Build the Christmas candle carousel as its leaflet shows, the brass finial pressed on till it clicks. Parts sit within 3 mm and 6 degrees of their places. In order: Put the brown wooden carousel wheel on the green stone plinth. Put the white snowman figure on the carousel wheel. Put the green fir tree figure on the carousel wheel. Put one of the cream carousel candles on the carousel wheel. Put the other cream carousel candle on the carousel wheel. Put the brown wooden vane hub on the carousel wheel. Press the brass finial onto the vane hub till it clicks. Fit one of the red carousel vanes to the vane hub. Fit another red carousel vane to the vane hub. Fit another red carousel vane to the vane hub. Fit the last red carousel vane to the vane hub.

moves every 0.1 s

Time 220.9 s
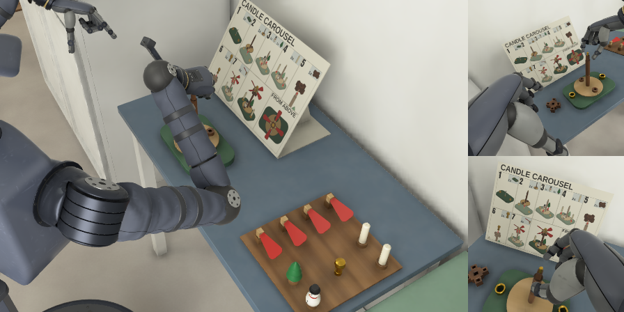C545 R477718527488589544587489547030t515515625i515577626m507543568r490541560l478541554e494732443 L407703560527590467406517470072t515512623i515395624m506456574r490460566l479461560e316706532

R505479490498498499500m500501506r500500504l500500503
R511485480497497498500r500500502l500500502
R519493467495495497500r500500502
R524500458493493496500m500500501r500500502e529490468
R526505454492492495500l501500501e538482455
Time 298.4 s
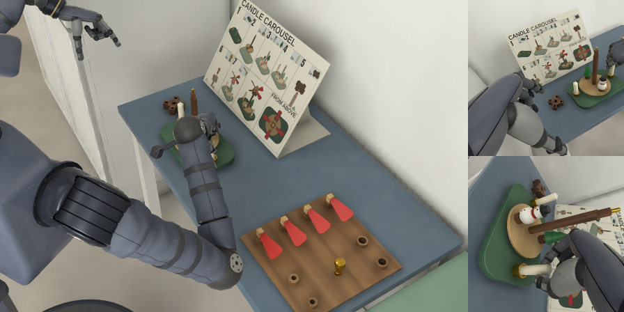C545 R487750509542589518474492596008t516529624i516560626m507545563r490543556l478542551e494748411 L412711561529590469410515460063t515507625i515402626m506456574r490460566l479461560e316709531

R500493500t501494500i500509500m500500502r500499501l500499501 L519535504499483502500t500498500i500502500m500500499r499500500l501500500
R500485500t500486500i500516500m500501504r500498504 L521536505499481502500t500490501i500509501m500500498r500500499l500500499
R500478500t499487500i499515499m500500505l501498505 L523536505499481502500t500483501i500516501m500500497r500500497l501500497
R504476496t499492500m499500506r500499507l501499503 L524534505499481502500t500503499i500495499m500500501r500500501l500500501
R510477489i499504500m499499505l501499506 L526533505498481502500r500500501l500500501
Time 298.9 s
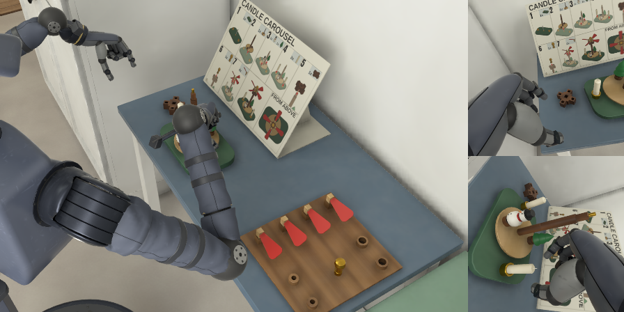C545 R488740507542589519474492596031t515516624i515577625m506545569r490541562l479540555e497745415 L424729564535591477428510431047t515496626i515411627m506456572r490460565l479461559e318715530

R519482478499501500500m500499505r500500504 L528531506498481502500
R528489468m500499504r500500502l500499504 L530529506498482502500
R535496460499501500500r500500502l500500502 L531527506498481502500
R537500458499501500500l500500501e512488450 L533526507498481502500
R537502458499501500500e508487448 L534525507498481501500
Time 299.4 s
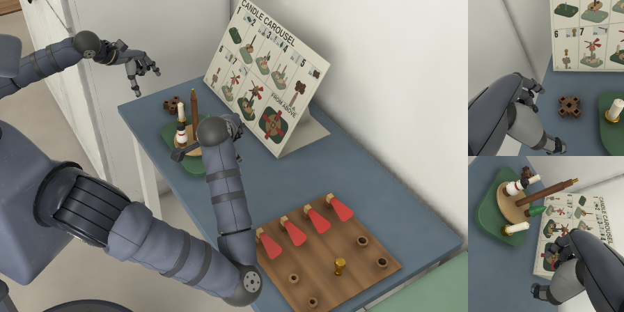C545 R504736488542589517475493597031t515515624i515578626m506544574r490541566l479539559e504739396 L441744568538591485455504411060t515505624i515402626m506456574r490460566l478461559e334723530

R537505458499501500500e503485448 L533526508498481501500
R536506458498501499500 L531526507498482501500
R536506458498502499500 L527527506498483501500
R537506458e489492459 L520526504498486501500
R537507458499501500500e484499466 L511522503499491501500
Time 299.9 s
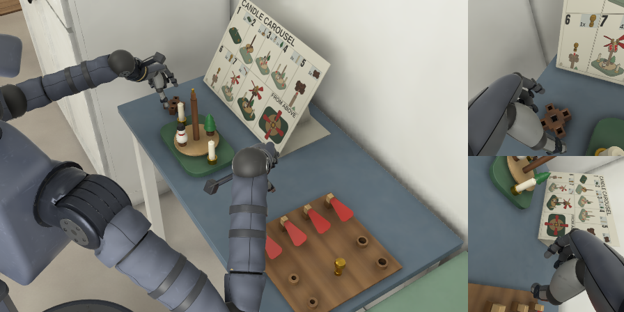C545 R524738465543589514477495597031t515515624i515578626m506544574r490541566l479539559e501733369 L455757571540591493483500401061t515505624i515402626m506456574r490460566l478461559e354728527

R536508458498501500500e483502473 L505515502500496500500
R536508459498502500500 L501508501
R536508459
R537509458498501500500
R537510458498501499500
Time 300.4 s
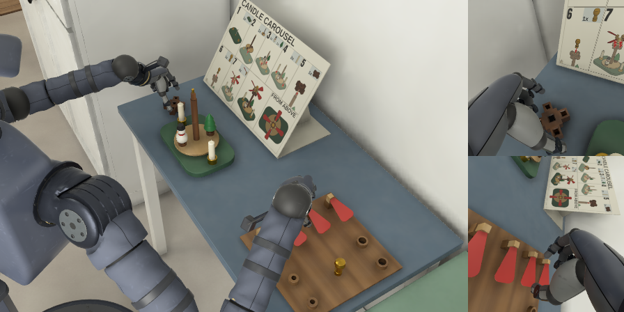C545 R543742442543590512479498598031t515515624i515578626m506544574r490541566l479539559e491735357 L456760571540591494485500401061t515505624i515402626m506456574r490460566l478461559e356730526

R536511459498502499500
R535512460
R533514462498501500500
R527516469
R517515480499501500500
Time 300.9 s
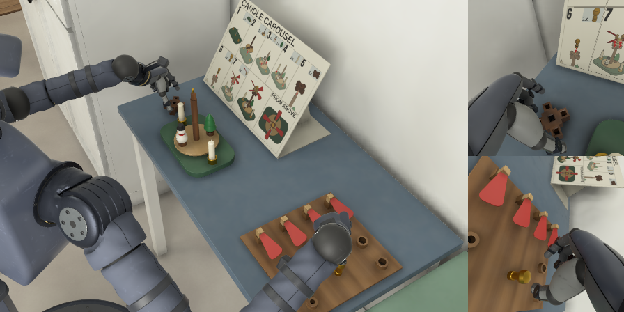C545 R559749423543590509480499598031t515515624i515578626m506544574r490541566l479539559e488736354 L456760571540591494485500401061t515505624i515402626m506456574r490460566l478461559e356730526

R508512490
R503507497
hold
hold
hold
L500507500t500495500i500504500
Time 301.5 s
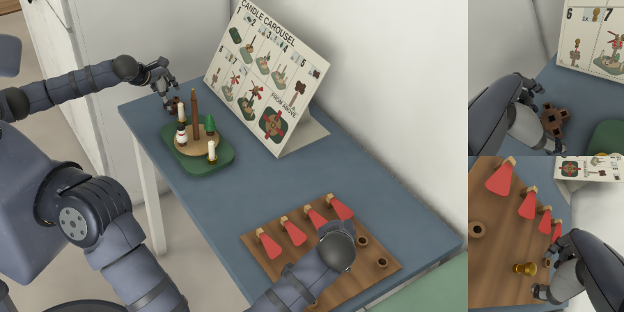C545 R561751421543590508481500598031t515515624i515578626m506544574r490541566l479539559e487736353 L456760571540591494485500401061t515505624i515402626m506456574r490460566l478461559e356730526

L499513500500499500500
L499517500t500495500i500504500
L500515500t500495500i500504500
L500509500t500495500i500504500
Li500504500
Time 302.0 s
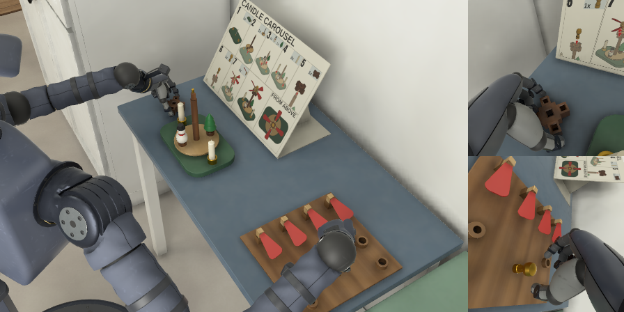C545 R561751421544590508481500598031t515515624i515578626m506544574r490541566l479539559e487736353 L456766571540591494486500401049t516497624i515409626m506456574r490460566l478461559e356732524

Lt500496500i500504500
Lt500496500i500504500
Lt500496500i500504500
Lt500496500i500504500
Lt500496500i500504500
Lt500498500i500502500
Lt500493500i500507500m500500498r500500499l501500499
Lt500487499i501512499m500500497r500500497l501500497
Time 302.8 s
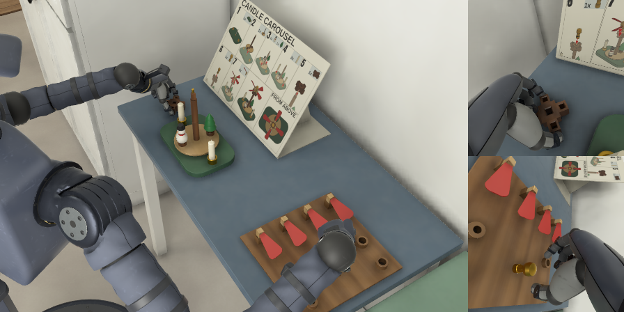C545 R561751421544590508481500598031t515515624i515578626m506544574r490541566l479539559e487736353 L455766571540591494486500401041t516492624i515414626m506456574r490460566l478461559e356732524

L500500500t500486499i501514499m500500497
L500494500t500485499i501515499m500500497r500500497e499493505
L500486500500501500500t501484499i501515499m500500497r500500497l501500497
L499472497500506500500m500500497
L499461491500512500500m500500497r500500497
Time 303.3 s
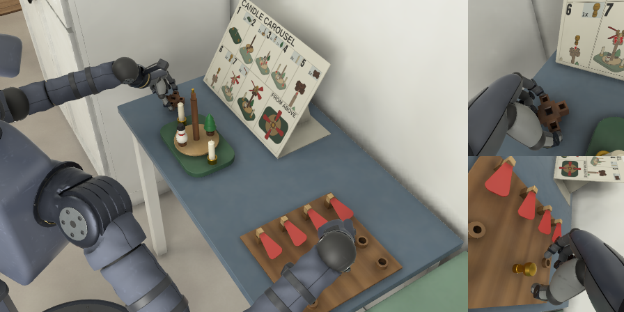C545 R561751421544590508481500598031t515515624i515578626m506544574r490541566l479539559e487737353 L455762571540592494484500401039t515490624i515416625m506456569r490460561l479461555e355729526

L498455484500516500500m500500497r500499497l500500498
L498454476500518500500
L500455469500519500500m500500497r500499498l500499498e492480511
L502459465499519500500e496479510
L505462462499519500500m500499498r500499498
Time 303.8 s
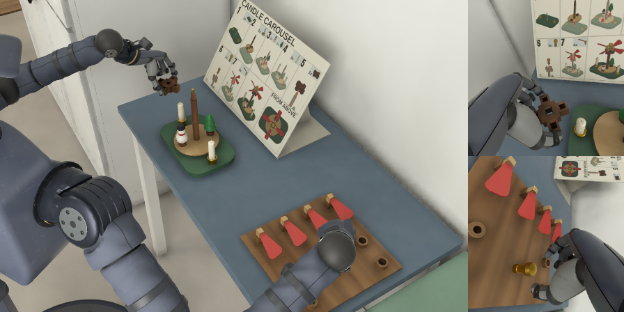C545 R561751421544590508481500598031t515515624i515578626m506544574r490541566l479539559e487736353 L455735557536592481452500412039t515490625i515416625m506456564r490459558l479460552e350720532

L508463461499520500500
L511464460500520500500m500499499r499499499l500499499
L515465461500519500500
L521467463500519500500
L526470467499519500500r500498499l500499500
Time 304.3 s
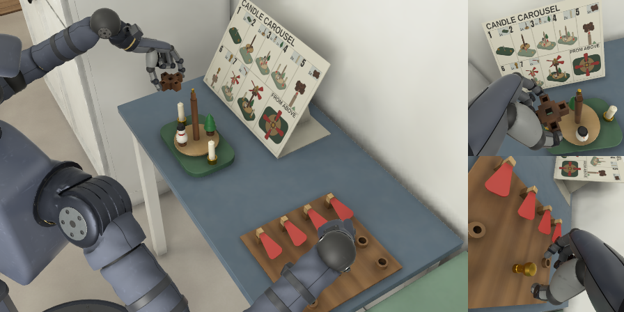C545 R561751421544590508481500598031t515515624i515578626m506544574r490541566l479539559e487736353 L461716535527592470424501435040t515490625i515416625m506455563r490458556l478459551e358712534

L530480477499516500500
L532490488500513500500
L526500497500508500500
L517505502500504500500
R499500500 L508505503
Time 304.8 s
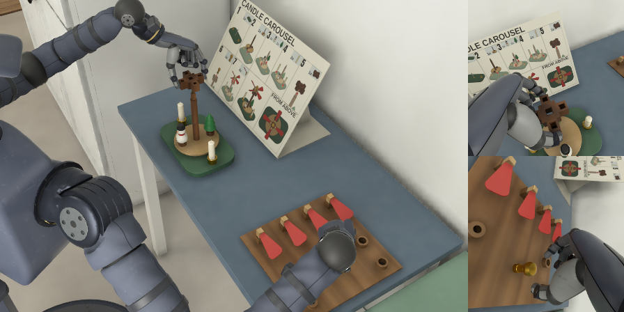C545 R561751421544590508481500598031t515515624i515578626m506544574r490541566l479539559e487736353 L475711529519592465412499452040t515490625i515416625m506455563r490457556l478458551e373706531

hold
hold
hold
L499504499500499500500
L498507498499498500500
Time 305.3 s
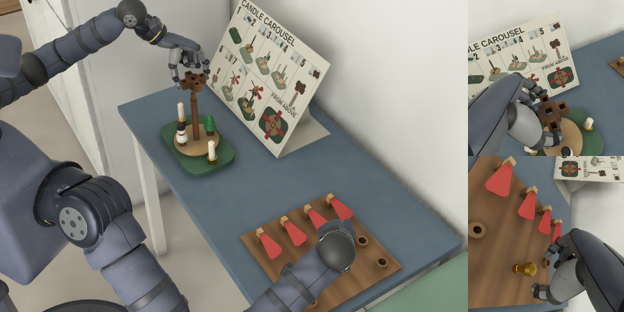C545 R561751421544590508481500598031t515515624i515578626m506544574r490541566l479539559e487736353 L476711529519592465412500452040t515490625i515416625m506455563r490457556l478458551e373706531

L498508498
L499508499500499500500
L499509500
L499510500
L500510500
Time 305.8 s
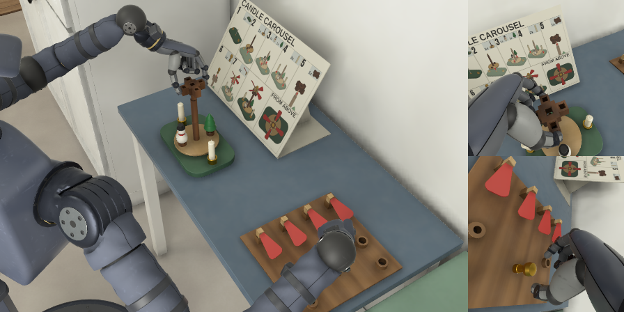C545 R561751421544590508481500598031t515515624i515578626m506544574r490541566l479539559e487736353 L475716529520591464413499450040t515490625i515416625m506455563r490457556l478458551e372709531

L500511500
L500511500
L500512500
L500511500
L499509500
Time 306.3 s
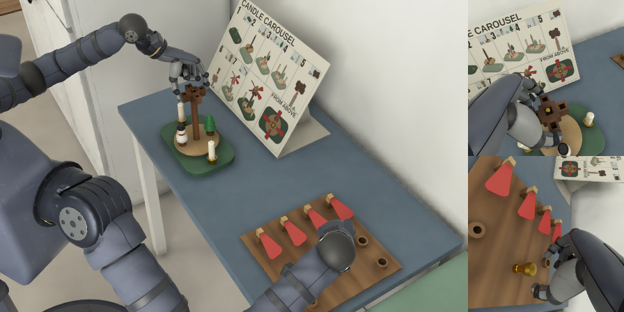C545 R561751421544590508481500598031t515515624i515578626m506544574r490541566l479539559e487736353 L475721528520591464413499450040t515490625i515416625m506455563r490457556l478458551e371712530

L499506500
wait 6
L500502500
hold
hold
R500506500t500505500i500494500 Lt501492500i500508500
R500512500 Lt499500500i500501500
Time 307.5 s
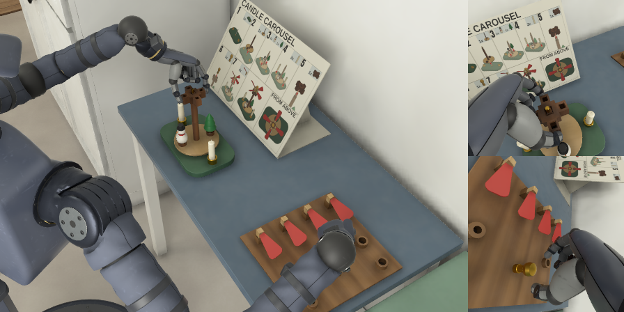C545 R561751421544590508481500598031t515516624i515578626m506544574r490541566l479539559e487737353 L475723529520591465413500450040t515490625i515416625m506455563r490457556l478458551e371713530

R500515500i500494500 Lt500502500i500498500
R500513500t500504500i500494500 L500501500t500503500i500497500
R500508500t500504500i500494500 L500496500t500503500i500496500
Ri500494500 L500489500t500507500i500493500m500501503r500501502l500501501
Rt499504500i500493500 L500486500t500510500i500491500m500501507r500504504l500500503
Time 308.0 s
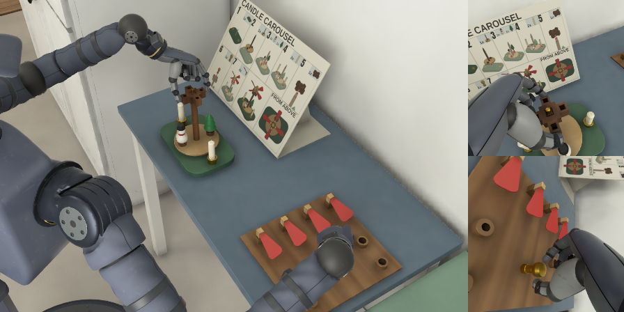C545 R561757421544590508481500598019t515522624i515568626m506544574r490541566l479539559e485738354 L475721529520591465413499450046t516494625i515411625m506455563r490457556l478458551e371712530

Rt499504500i500493500 L500487500m500502508r500501505l500501504
Rt500504500i501493500 L500492500m500501507r500501503l501503504
Rt500504500i501493500 Lm500500504r500499505l501502505
Rt500502500i500496499 Lm500499503
Rt501508498i501491497m500500499r500500499l500500499
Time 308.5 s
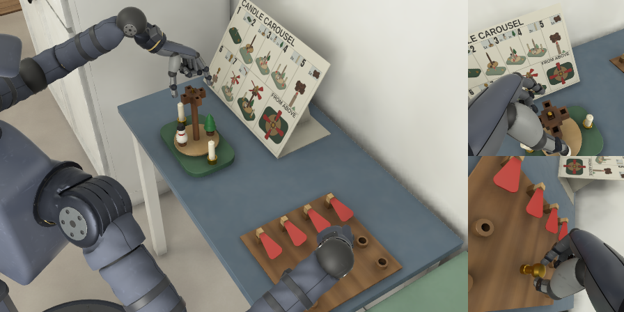C545 R561756421544590508481500598012t515526625i516561627m506544574r490541566l479539559e485738354 L475717529520591464413499450058t515503625i515403625m506457573r490459563l479461557e372710530

R500502500t501514496i502486494m500500497r500500497l501500497 Lm500500501r500500502l500500502
Rt502517495i503484494
Rt502518495i503483494m500500497r500500497 Lr500501501
Rm500500497r500500497l500500498 Lr500501501
R500498500i503482494m500500497l500500498 L496499502
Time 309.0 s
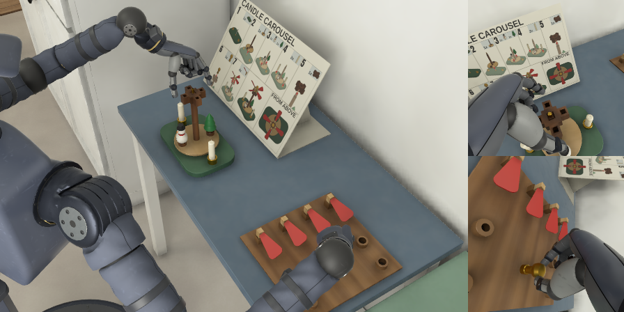C545 R561757421544590508481500598010t515527624i516560626m506544570r490541562l479539556e485738354 L475717529520591465413499450059t515503625i515403625m506456574r490459566l478461560e372710530

R500492500t502518495m500500497r500500497l500500498 L490497504
R498483503m500500497r500500497l501501498 L480492509501502499500e482496507
R493475508500499499500m500500497l500501498 L468488515501503498500e472495510
R485471516500497499500m500500497r500501497l500501498 L458484520501504497500
R477471526500495500500 L453484522502505496500
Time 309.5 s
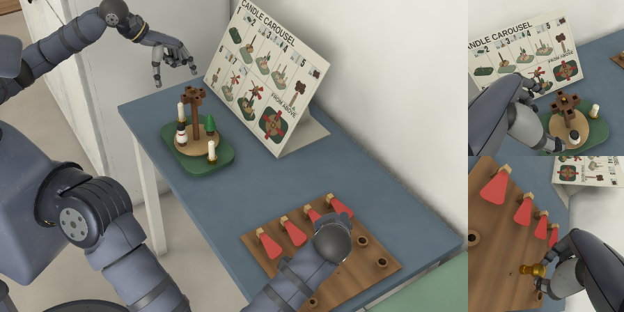C545 R558746425544589509479500598010t515527624i516559626m506544566r491541558l479540553e488736354 L462711535521591465412503453059t515503625i515403625m506456574r490460566l478461560e361709534

R472473534500494501500m500500497l500501498 L451486522502505496500
R470476537500494500500r499501499 L450489523501505497500
R469479538500494500500 L450491524501505497500
R468480538501493500500 L449493523501505497500
R467481538501493500500 L449494523501505497500
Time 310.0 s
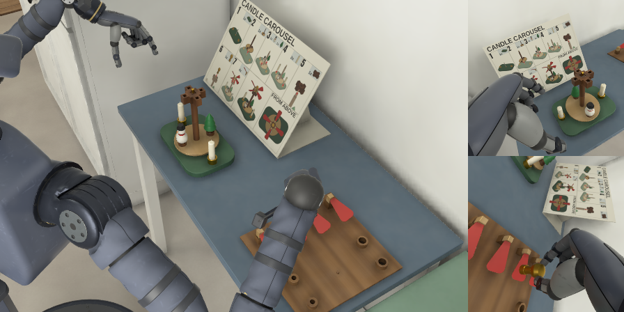C545 R544734443543589513469501595010t515527624i516559626m506545563r490542557l478541551e497729357 L438705546524591466409510461059t515503625i515403625m506456574r490460566l478461560e339711536

R467482539501493500500 L449496524501505497500
R468483540500493501500 L451497523501504497500
R468483540500493501500 L454498522501504497500
R470484536501494500500 L463498517501504498500
R475487529501495500500 L478500510
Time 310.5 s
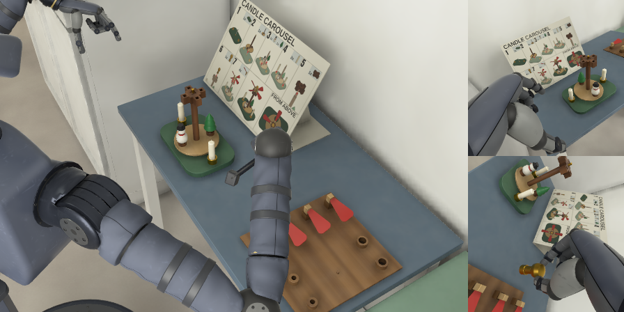C545 R525724466541589519457501590010t515527624i516559626m506544563r490542556l478541551e511711364 L411702560527590466406517469059t515503625i515403625m506456574r490460566l478461560e322711533

R480490524501496501500e515467513 L488501505
R482491523501496501500e511496525 L493502504500500500500
R478490528501495500500e509523543 L496502503
R473488534501494500500e508528555
R470485537501494500500e506521562
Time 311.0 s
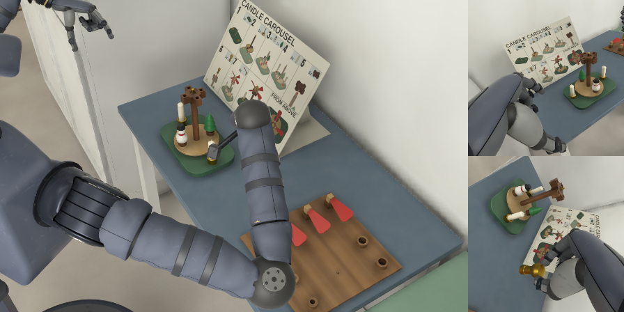C545 R513718481538590522449500586010t515527624i516559626m506544563r490542556l478541551e517711381 L407703562527590466406517470059t515503625i515403625m506456574r490460566l478461560e320711532

R468484538501494500500t502518495m500501500r500501499
R467484539501494500500 L500501499
R467484540501493500500
R467485540500493500500
R467486540500494500500
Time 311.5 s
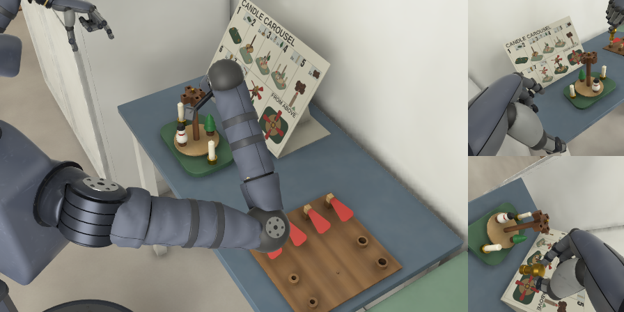C545 R497709500536589527440500580010t515527624i516559626m506545563r490543556l478541551e517714414 L407703561527590466406517470059t515503625i515403625m506456574r490460566l478461560e320711532

R467486540501494500500
R466487539501493500500
R468490537500494500500
R471494534501496500500
R478500525501497500500
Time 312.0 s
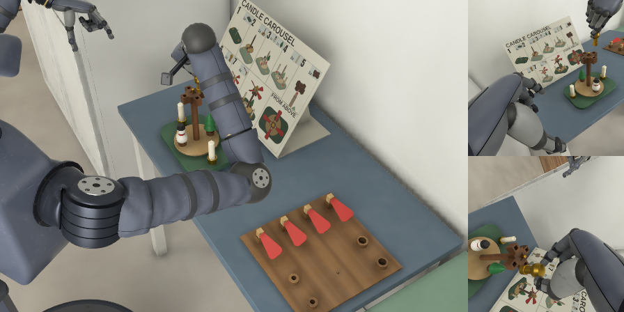C545 R478702524532590531432500573010t515527624i516559626m506545563r490543556l478541551e509710440 L407703562527590466406517470059t515503625i515403625m506456574r490460566l478461560e320711532

R487505515
R495505506
hold
hold
Rt503518495
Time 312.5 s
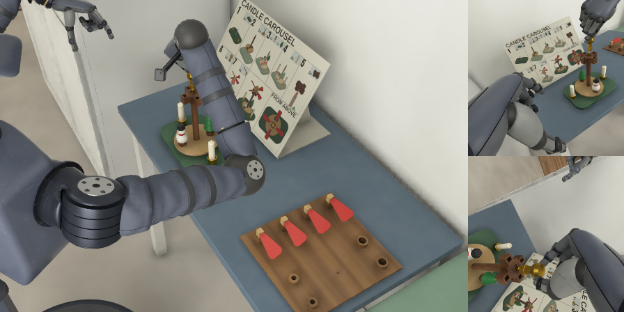C545 R475704528532589531431500572010t515527624i516559626m506545563r490543556l478541551e507710443 L407703561527590466406517470059t515503625i515403625m506456574r490460566l478461560e320711532

R500501500
R500504501
R500506503499500500500
R500507502
R500507501
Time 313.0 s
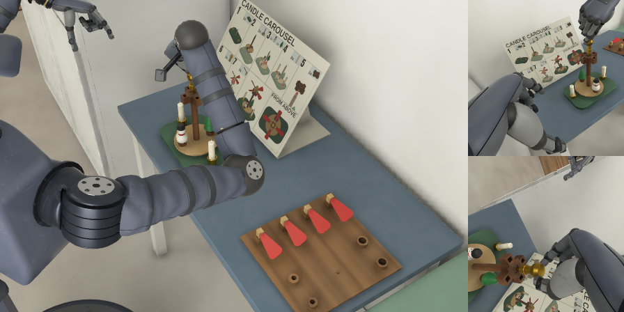C545 R475705529532590531431500572010t516527624i516559626m506545563r490543556l478541551e506710443 L407703562527590466406517470059t515503625i515403625m506456574r490460566l478461560e320711532

R500509500
R500509499
R500509499
R500509500
R500508500
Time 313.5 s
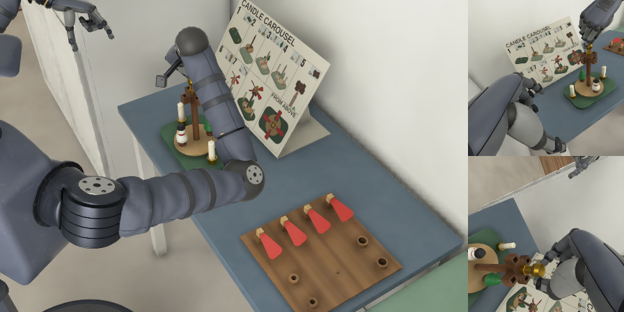C545 R475709529532589531431500572010t515527624i516559626m506545563r490543556l478541551e506713442 L407703561527590466406517470059t515503625i515403625m506456574r490460566l478461560e320711532

R500511500
R501513501
R502514501
R502514501
Rt503518495i503481493
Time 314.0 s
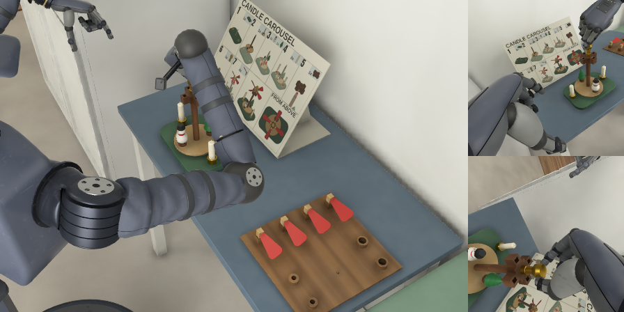C545 R475710529532589532431499572010t513527624i516560626m506545563r490543556l478541551e506714441 L407702561528590466406517470059t515503625i515403625m506456574r490460566l478461560e320711532

R501511501
R501508501
R502505501
R502501501
R501498500
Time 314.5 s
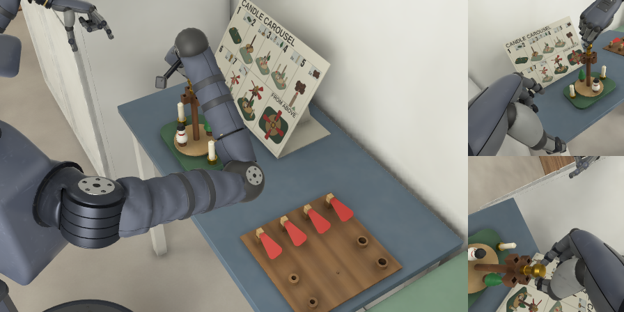C545 R475709529532589531431500572010t514527624i516559626m506545563r490543556l478541551e506713442 L407703561527590466406517470059t515503625i515403625m506456574r490460566l478461560e320711532

R501496500
R500496500
hold
hold
hold
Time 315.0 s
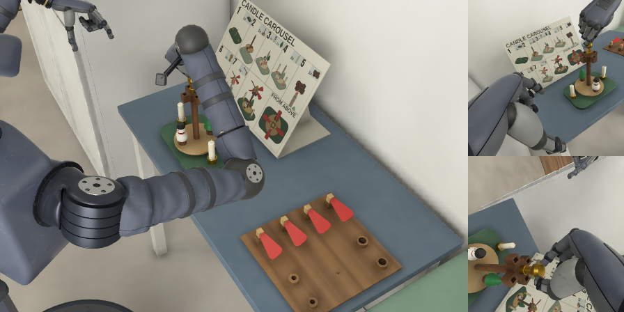C545 R475708529532590531431500572010t515527624i516559626m506545563r490543556l478541551e506712442 L407703562527590466406517470059t515503625i515403625m506456574r490460566l478461560e320711532

R500502500500499500500
R500504499500498500500t501518495
R500504499500498500500
R500502499500498500500
hold
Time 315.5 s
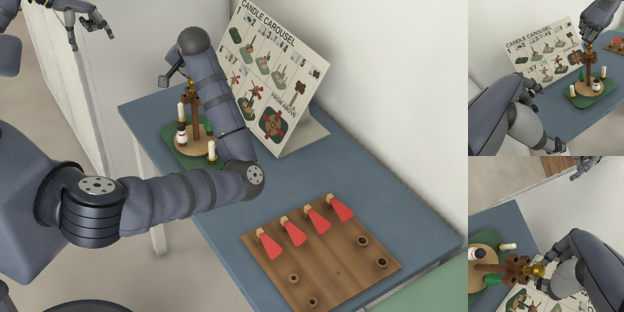C545 R475709529531590532428500570010t515527624i516559626m506545563r490543556l478541551e506713442 L407703562527590466406517470059t515503625i515403625m506456574r490460566l478461560e320711532

hold
Rt500514497i502486495
R500500500499500500500t500505499i501495499
Rt500499500i500501500
Rt500498500i499502500
R500495499501500500500t500497500i499503500
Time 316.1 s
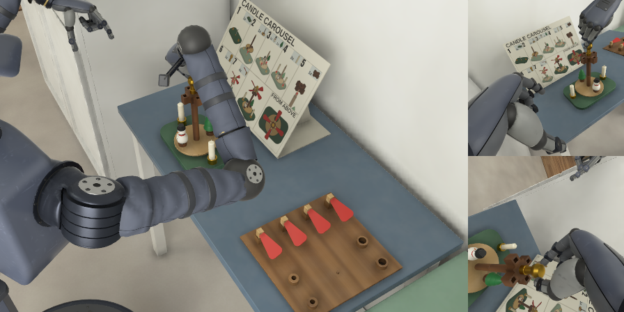C545 R475709529531590531428501570013t514526624i516561626m506545563r490543556l478541551e506712442 L407703562527590466406517470059t515503625i515403625m506456574r490460566l478461560e320711532

R500488499t500496500i499504500
R502483497500499500500t501492500i500512500m500498503r500500503l500500503
R504482494499497499500t501496500i500511499m500499504r500499504l500499503
R512489485499494499500t501499500i500507499m500500506r500498507l501498506
R520498475499490499500m500500506r500499504l500499504
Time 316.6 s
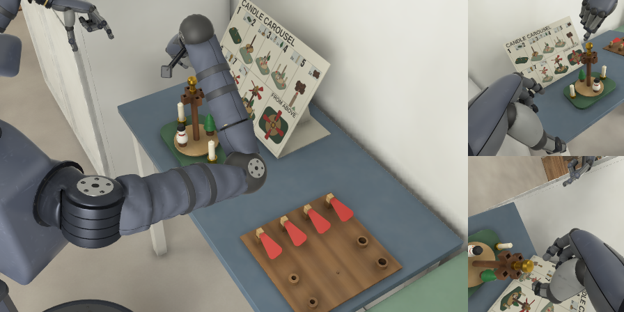C545 R477701526530590532425501566024t515519624i516573625m506544567r490542560l478540554e508708442 L407703562528590466406517470059t515503625i515403625m506456574r490460566l478461560e320711532

R527509466499486499500t500501500m500500506r500501504l500500503
R530515461499483499500m500499505r500500502l500500502
R530520460498482499500r500500502
R530522461498482499500
R530523462498481498500r500499501l500500501
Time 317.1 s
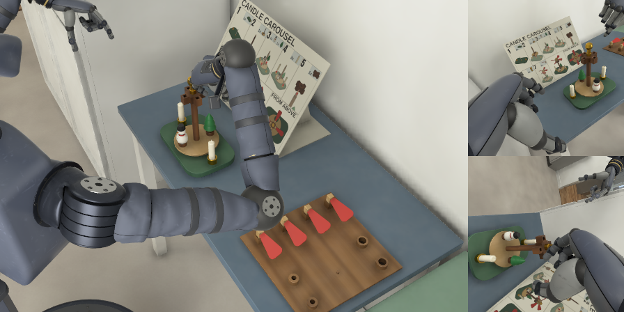C545 R490707508523590538410504544023t515520624i516573625m506543574r490541564l478540558e515713421 L407703561527590466406517470059t515503625i515403625m506456574r490460566l478461560e320711532

R530523462498481498500r500499501
R530524462498482498500
R530525462498482498500r500500501
R529526462498482498500r500500501l501499501
R529526463499482498500
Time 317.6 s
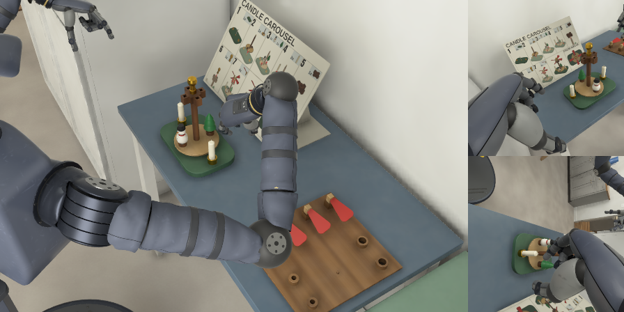C545 R507720485511590542401509508023t515520624i516573625m506543574r490540566l478539559e518716401 L407703561527590466406517470059t515503625i515403625m506456574r490460566l478461560e320711532

R529526463499482498500e503490469
R529527464499482498500e503486469
R529528464499482497500e503482472
R528529465499482497500e501486477
R527530466500482498500e500491483
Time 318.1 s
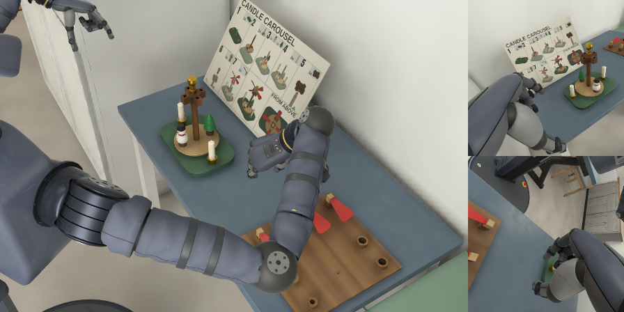C545 R522734465501590544404513475023t515520624i516573625m506543574r490540566l479539560e518709385 L407703561527590466406517470059t515503625i515403625m506456574r490460566l478461560e320711532

R526533468500482498500
R522535473500484498500
R516535479500487498500
R509528487499492498500
R504519495499496499500
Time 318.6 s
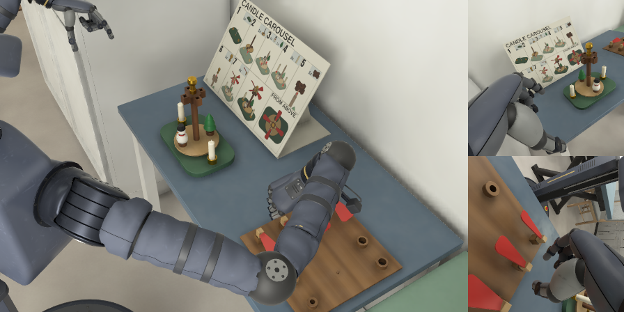C545 R531751452491590543414515451023t515520624i516573625m506543574r490540566l479539560e517710380 L407703561527590466406517470059t515503625i515403625m506456574r490460566l478461560e320711532

R501510499
hold
hold
hold
R500506501t500505500i500496500
R500512501501501499500
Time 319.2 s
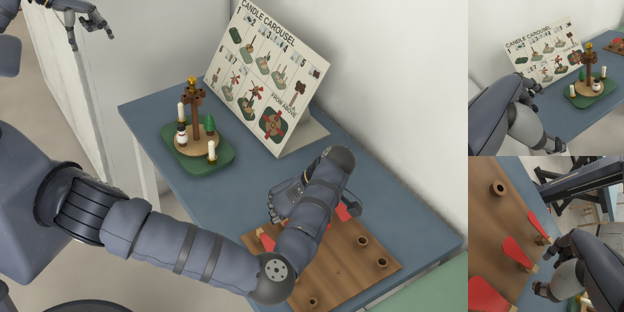C545 R532754452491590543415515450022t515521624i516572625m506543574r490540566l479539560e517711381 L407703561527590466406517470059t515503625i515403625m506456574r490460566l478461560e320711532

R499515501t500505500i500496500
R500513500t500505500i500496500
R500508500t500504500i500496500
R500503500t500504500i500496500
Rt500504500i500495500
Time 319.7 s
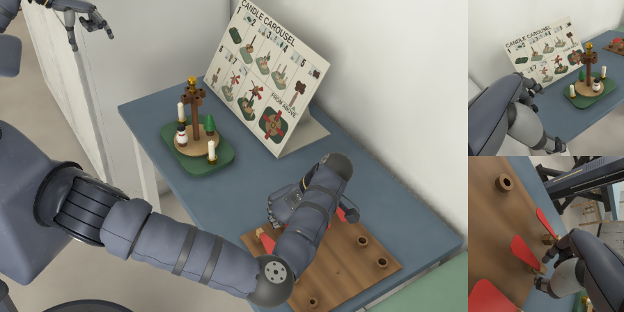C545 R532759452492590543415516451011t515528624i516566625m506543574r490540566l479539560e516712380 L407703562527590466406517470059t515503625i515403625m506456574r490460566l478461560e320711532

Rt500504500i500495500
Rt500504500i500495500
Rt500504500i500495500
Rt499505500i500495500
Rt499503500i500495500
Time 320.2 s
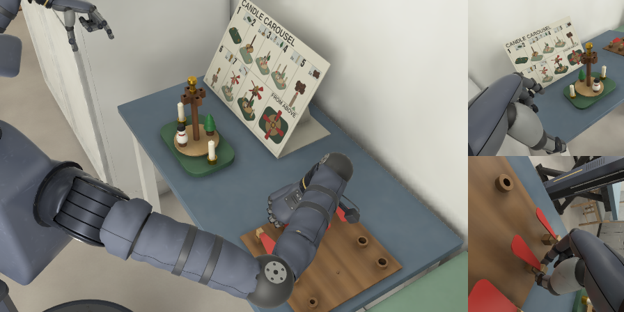C545 R532759452492590543415516451003t515533625i516560626m506543574r490540566l479539560e516712380 L407703561527590466406517470059t515503625i515403625m506456574r490460566l478461560e320711532

Rt500503499i500496499
Rt501508497i501492497m500500498r500500498l500501498
Rt502512495i502489495m500500497r500500497l501500497
Rt501512496
R500500500t501512496i502488496m500500497r500500497l501500497
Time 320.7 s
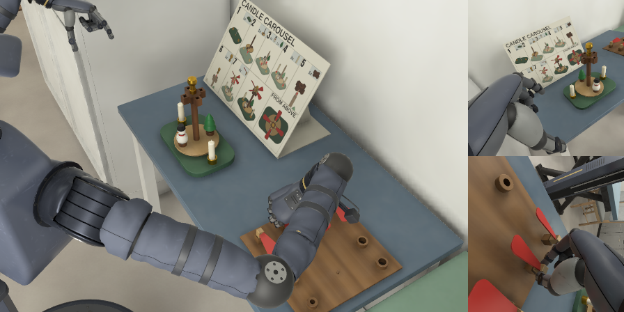C545 R532759452492590543415516451001t515535624i516558625m507544572r490540564l479539557e516712380 L407703562527590466406517470059t515503625i515403625m506456574r490460566l478461560e320711532

R500494500t501512497m500500497r500500497
R500486500m500500497l500500497
R498478501500501500500m500500497r500500497l500500498
R495473504499503500500
R489471512499509500500m500500497r500501497l500501498
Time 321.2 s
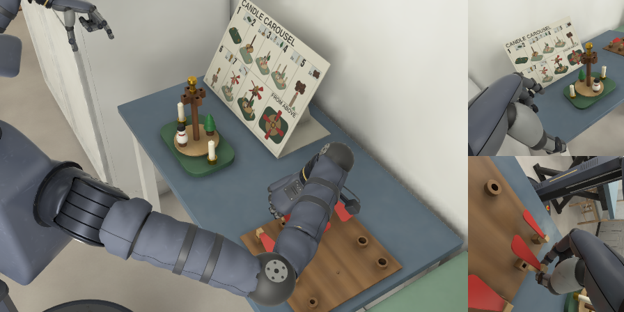C545 R531750453493590543413516453001t515535624i516558625m507544567r490540560l479539554e517710380 L407703561527590466406517470059t515503625i515403625m506456574r490460566l478461560e320711532

R483471518500514500500
R478473524500518500500m500500497r500501498l500501498
R475475527500519500500
R473476529500519500500m500501498r499501498l500501499
R472478530500519501500
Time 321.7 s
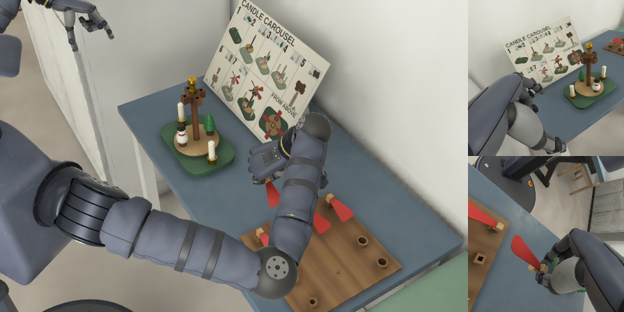C545 R521736464506590542404517478001t515535624i516558625m507544564r490541557l479540552e518709383 L407703561527590466406517470059t515503625i515403625m506456574r490460566l478461560e320711532

R472479531500520501500e503500517
R472480531500520501500m500500499r500502499l500501500
R472480530500519500500
R472481531500519500500
R472481532500520500500
